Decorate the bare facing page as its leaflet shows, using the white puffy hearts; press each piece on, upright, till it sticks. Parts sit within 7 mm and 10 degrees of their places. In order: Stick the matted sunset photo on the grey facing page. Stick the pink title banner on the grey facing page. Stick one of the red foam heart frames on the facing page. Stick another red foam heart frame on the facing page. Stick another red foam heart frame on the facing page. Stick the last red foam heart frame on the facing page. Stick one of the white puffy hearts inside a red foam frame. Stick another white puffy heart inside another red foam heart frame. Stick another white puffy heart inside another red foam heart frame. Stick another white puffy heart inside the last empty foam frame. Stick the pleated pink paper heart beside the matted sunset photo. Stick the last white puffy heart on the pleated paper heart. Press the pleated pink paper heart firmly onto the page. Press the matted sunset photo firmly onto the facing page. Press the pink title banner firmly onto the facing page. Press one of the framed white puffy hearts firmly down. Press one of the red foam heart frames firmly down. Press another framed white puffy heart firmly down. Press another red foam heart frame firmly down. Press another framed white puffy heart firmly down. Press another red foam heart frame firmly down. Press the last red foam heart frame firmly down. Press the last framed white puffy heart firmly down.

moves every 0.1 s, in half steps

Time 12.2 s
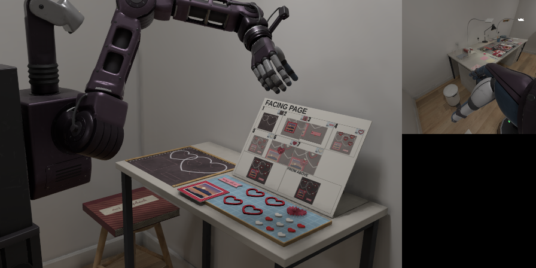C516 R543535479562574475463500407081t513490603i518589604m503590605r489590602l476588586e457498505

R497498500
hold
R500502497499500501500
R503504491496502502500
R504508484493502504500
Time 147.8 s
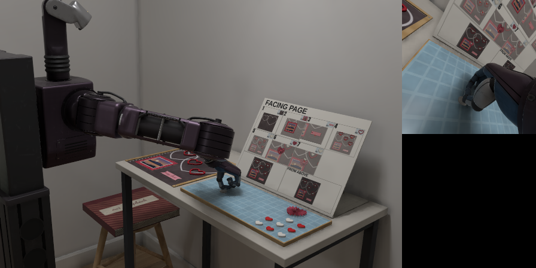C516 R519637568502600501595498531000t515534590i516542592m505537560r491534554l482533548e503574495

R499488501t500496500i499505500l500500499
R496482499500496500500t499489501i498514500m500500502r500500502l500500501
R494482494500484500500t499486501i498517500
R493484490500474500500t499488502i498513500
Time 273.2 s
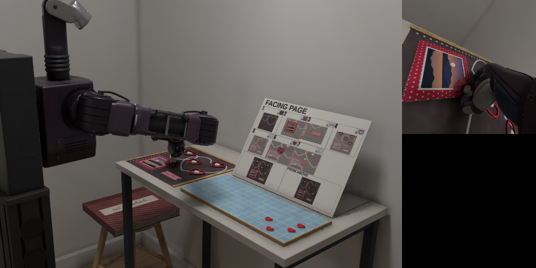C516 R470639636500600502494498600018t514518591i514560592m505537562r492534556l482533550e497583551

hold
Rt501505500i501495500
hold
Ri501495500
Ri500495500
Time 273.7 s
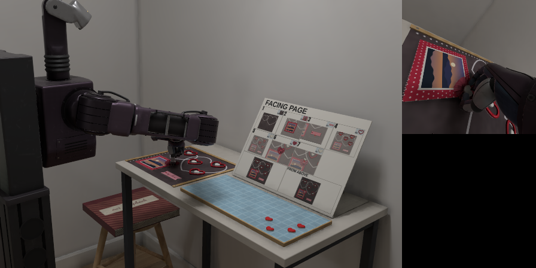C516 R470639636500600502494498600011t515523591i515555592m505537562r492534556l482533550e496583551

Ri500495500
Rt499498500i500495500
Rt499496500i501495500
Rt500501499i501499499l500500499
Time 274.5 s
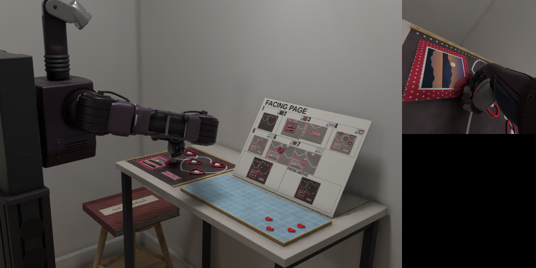C516 R470639636500600502494498600008t515523591i515552592m505537559r492534553l483533548e497583551

Rm500500497r500500498l500500498
Ri501495498r500500498l500500498
hold
Rm500500498r500500498l500501498
hold
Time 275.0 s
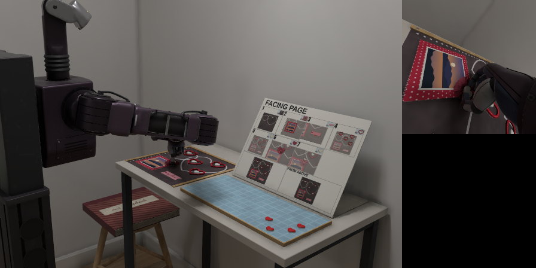C516 R470639636500600502494498600008t515523591i515552592m505537556r492534551l482533546e497583551

R499498501
R497496500m500501498r500501498l500501499
R497494500
R497494500
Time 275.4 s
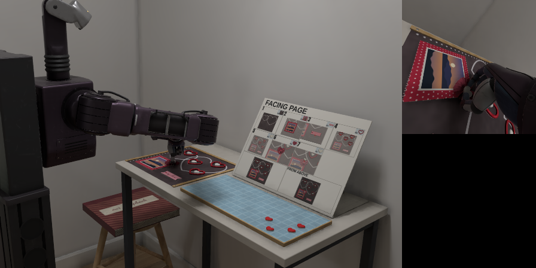C516 R470638636500600502494498600009t515523591i515552592m505538554r492534549l482534544e497582551

R499494501
Rt500504498r499501499
hold
R497498500
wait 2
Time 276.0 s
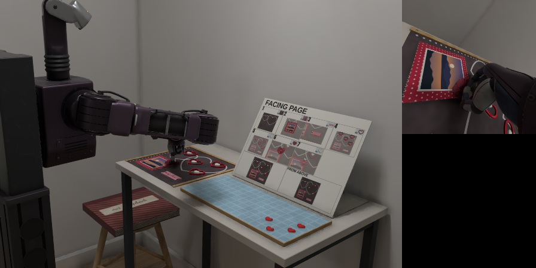C516 R470638636500600502494498600009t515523591i515552592m505538554r491535548l482534544e497582551

R497500500500504500500
R496500502500510500500
R494498503500518500500
R494498503500522500500
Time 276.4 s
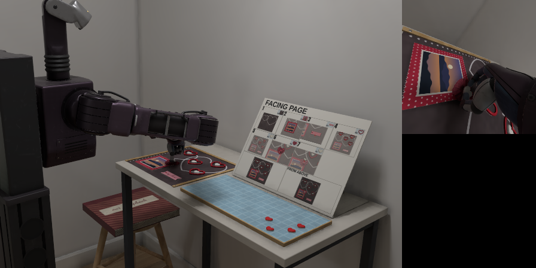C516 R470637636500600502503498600009t515523591i515552592m505538554r491535548l482534544e496583551

R493502504500522500500
R494504503501520499500
R496502502501514499500
R496504502499508499500
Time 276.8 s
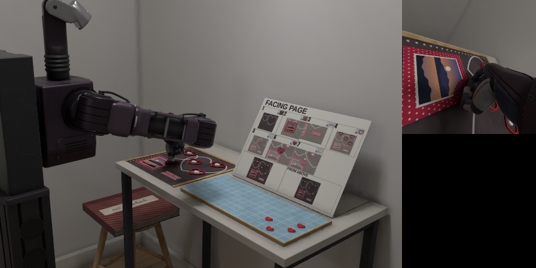C516 R469638637500600503515497599009t515523591i515552592m505538554r491535548l482534544e495585552

R496504502499504499500
R497504500
hold
hold
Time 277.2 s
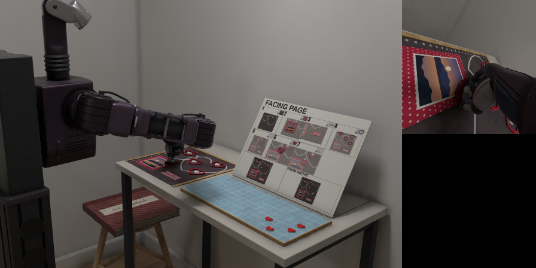C516 R469639637501600502516498599009t515523591i515552592m505538554r491535548l482534544e495586553

Rt499502499i500497499
R499500501t500500501i500499500
Rt500498500i500502500
Rt500495500i500504500
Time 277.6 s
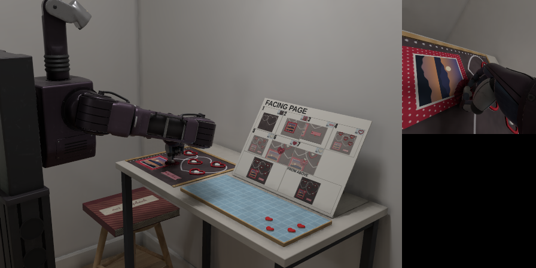C516 R469639637501600502516498599009t514523592i515552592m505538554r491535548l482534544e495585553

hold
Rt500498500i500505500m500500501r500500501l500500501
hold
hold
R497498500
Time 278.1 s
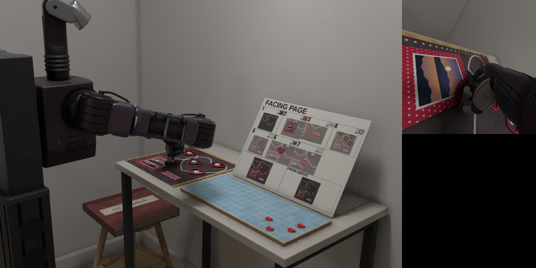C516 R469639637501600502516498599016t514519591i515558592m505538555r491535549l482534545e494586553

R499496501
R499492501t500501500m500499501r500499501
R497488500i499499499m500499504r500498502l500500501
R497486500t500502499m500500505r500498503
